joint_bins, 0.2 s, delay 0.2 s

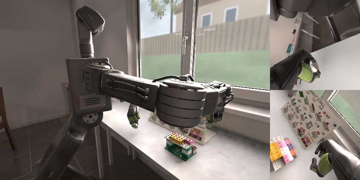R joints 79 70 -87 97 99 -49 -22, 500 -311 912, 0 0 -100, 72 70 0, 5, tips 18 32 106, 18 62 108, 6 43 74, -10 40 66, -21 39 60. L joints 55 45 -86 124 84 -52 -71, 276 35 812, 24 -23 -94, 69 73 -1, 15, tips 15 -26 124, 16 -67 125, 6 -45 63, -10 -43 56, -22 -41 51. Torso joints 407. Base. Camera -19 -738 1234, 35 91 -22, 93 -37 -3

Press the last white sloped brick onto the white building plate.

128 128 128 128 128 128 128 16 128 128 128 128 128 128 128 128 128 128 128 128 128 128 128 126 111 124 116 123 144 108 1 129 128 128 128 128 128 128 128 128 128 128 128 128 128 128 128 128 128 128
